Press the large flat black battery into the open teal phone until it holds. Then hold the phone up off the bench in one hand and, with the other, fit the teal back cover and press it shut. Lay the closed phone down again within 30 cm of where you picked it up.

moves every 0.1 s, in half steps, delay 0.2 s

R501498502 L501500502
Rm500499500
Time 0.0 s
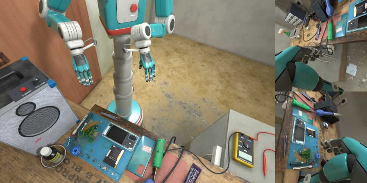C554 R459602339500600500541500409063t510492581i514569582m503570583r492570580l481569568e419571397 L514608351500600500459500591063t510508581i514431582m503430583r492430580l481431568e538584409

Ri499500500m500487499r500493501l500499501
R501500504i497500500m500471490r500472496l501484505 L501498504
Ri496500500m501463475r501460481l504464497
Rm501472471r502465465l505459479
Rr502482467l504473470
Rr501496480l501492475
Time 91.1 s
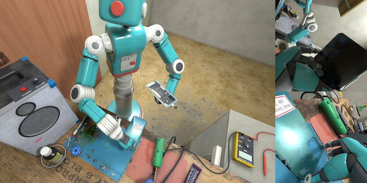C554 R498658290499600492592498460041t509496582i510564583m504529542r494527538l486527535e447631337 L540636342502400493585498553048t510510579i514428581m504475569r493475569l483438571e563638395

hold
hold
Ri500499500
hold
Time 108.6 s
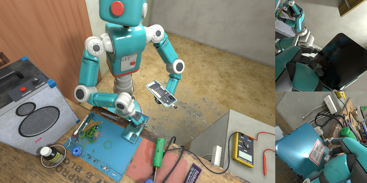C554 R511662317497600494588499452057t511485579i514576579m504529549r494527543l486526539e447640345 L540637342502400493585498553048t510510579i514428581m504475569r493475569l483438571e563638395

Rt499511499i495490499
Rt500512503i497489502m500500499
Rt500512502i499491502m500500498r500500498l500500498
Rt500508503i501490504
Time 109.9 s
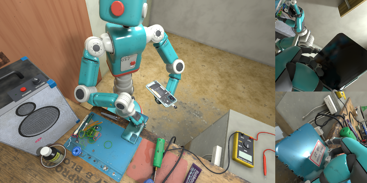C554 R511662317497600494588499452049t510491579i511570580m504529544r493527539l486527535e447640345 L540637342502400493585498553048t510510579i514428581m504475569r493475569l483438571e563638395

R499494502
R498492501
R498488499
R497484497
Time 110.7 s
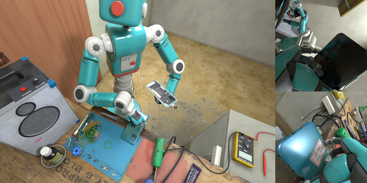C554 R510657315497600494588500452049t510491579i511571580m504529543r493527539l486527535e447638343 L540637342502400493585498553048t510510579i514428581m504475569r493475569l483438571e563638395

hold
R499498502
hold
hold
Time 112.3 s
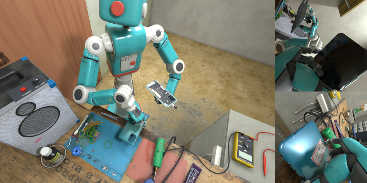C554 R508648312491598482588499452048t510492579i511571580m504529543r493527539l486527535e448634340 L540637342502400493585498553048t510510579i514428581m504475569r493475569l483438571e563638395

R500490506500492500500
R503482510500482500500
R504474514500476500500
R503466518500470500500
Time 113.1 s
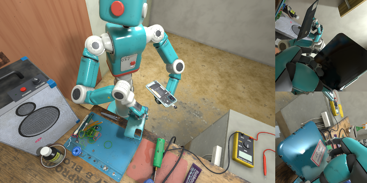C554 R510639317497598481598499480049t509491579i511570580m504529543r493527539l486527535e448630336 L540637342502400493585498553048t510510579i514428581m504475569r493475569l483438571e563638395

R508466529500462500500
R511470532500462500500
R512476536500464500500
R513484540500464500500
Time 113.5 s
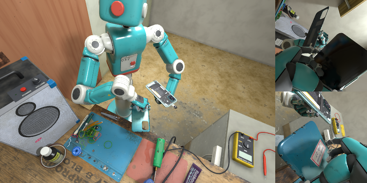C554 R512632323503598480600499508049t510491579i511570580m504529543r493527539l486527535e451626334 L540637342502400493585498553048t510510579i514428581m504475569r493475569l483438571e563638395

R511490542500464500500
R512496544500462500500
R514500544499462498500t499506501
R512502538499466498500
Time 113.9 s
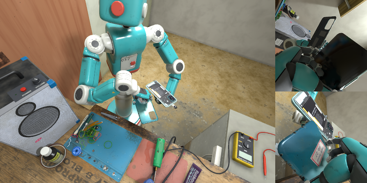C554 R515629331508598482594499534049t511491579i511570580m504529543r493527539l486527535e454626333 L540637342502400493585498553048t510510579i514428581m504475569r493475569l483438571e563638395

R511502532500472500500
R507500525500480500500
R505500519500486500500
R501500512500492500500
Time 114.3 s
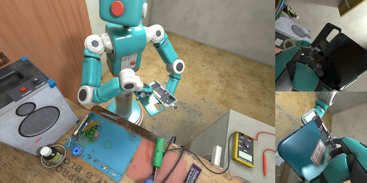C554 R518630338512598484585499553049t510491579i511570580m504529543r493527539l486527535e458626333 L540637342502400493585498553048t510510579i514428581m504475569r493475569l483438571e563638395

R500500506500496500500
hold
hold
R508500508
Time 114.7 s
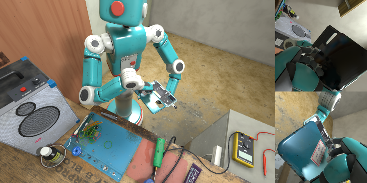C554 R518630339512598484583499556049t510491579i511570580m504529543r493527539l486527535e458626333 L540637342502400493585498553048t510510579i514428581m504475569r493475569l483438571e563638395

R519500516
R531502525498498499500
R540502533498496499500
R545502536498496499500
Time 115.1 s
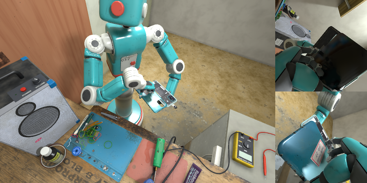C554 R522631342513598484582499557049t510491579i511570580m504529543r493527539l486527535e462627333 L540637342502400493585498553048t510510579i514428581m504475569r493475569l483438571e563638395

R544502534498498499500
R535502530498498499500
R525502522498498499500e521494503
R516504514e510492497
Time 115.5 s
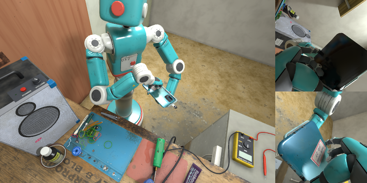C554 R531631348513598482581499559049t510491579i511570580m504529543r493527539l486527535e471626335 L540637342502400493585499553048t510510579i514428581m504475569r493475569l483438571e563638395

R511508510e503494497
R506510507502500501500
R501508504
R499506502t498506501
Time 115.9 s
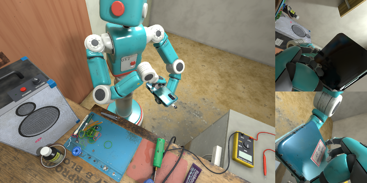C554 R534633350513597482581500559049t510491579i511570580m504529543r493527539l486527535e473625335 L540637342502400493585499553048t510510579i514428581m504475569r493475569l483438571e563638395

hold
hold
hold
R499500502504500499500
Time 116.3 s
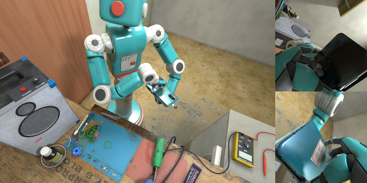C554 R534634351513598483581499559049t509491579i511571580m504529543r493527539l486527535e472626335 L540637342502400493585499553048t510510579i514428581m504475569r493475569l483438571e563638395

R499500502506502498500
R497502503504502501500t501506502
R497504503502500501500
hold
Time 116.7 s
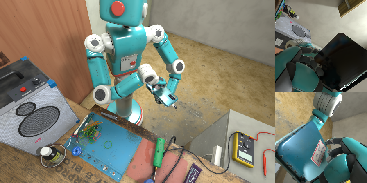C554 R534634351513598485581498558049t509491579i511570580m504529543r493527539l486527535e472626335 L540637342502400493585499553048t510510579i514428581m504475569r493475569l483438571e563638395

R498500501
hold
hold
hold
R499498502501500502500
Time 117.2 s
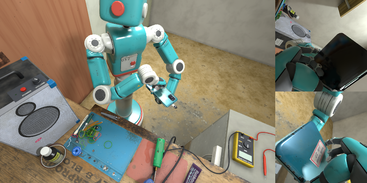C554 R534635351513598486581498559050t510490579i511569580m504529543r493527539l486527535e472626335 L540637342502400493585499553048t510510579i514428581m504475569r493475569l483438571e563638395

hold
R499500502501500502500
R499500502501500502500
hold
hold
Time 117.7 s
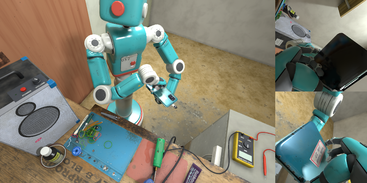C554 R535635351511598487581499559050t510490579i511569580m504529543r493527539l486527535e473626335 L540637342502400493585499553048t510510579i514428581m504475569r493475569l483438571e563638395

R496500501500502500500
R496500501500504500500
hold
R499498502502500501500
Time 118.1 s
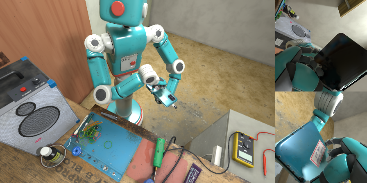C554 R534635351511599487582499557050t510490579i511569580m504529543r493527539l486527535e473626335 L540637342502400493585499553048t510510579i514428581m504475569r493475569l483438571e563638395

hold
R498500501502500501500
hold
hold
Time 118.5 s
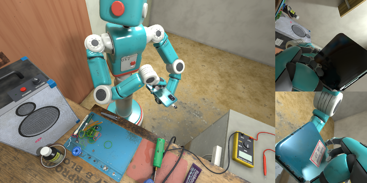C554 R534635351510599488582499557050t510490579i511569580m504529543r493527539l486527535e473626335 L540637342502400493585499553048t510510579i514428581m504475569r493475569l483438571e563638395

hold
Ri499492502
Rt500507502i499494502m500500501l500500501
Rt501506501r500500501
Ri500495501m500500502
Rt500505501
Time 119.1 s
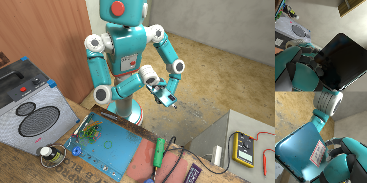C554 R534635351509599488582499557050t510490579i510570580m504529544r493527539l486527536e473626335 L540637342502400493585499553048t510510579i514428581m504475569r493475569l483438571e563638395

Rt499504501r500500501l500499501
Rm500500501
Rt499502500i500497501
R496498501500498500500t501500500i500501500m500500499r500500499l500501499
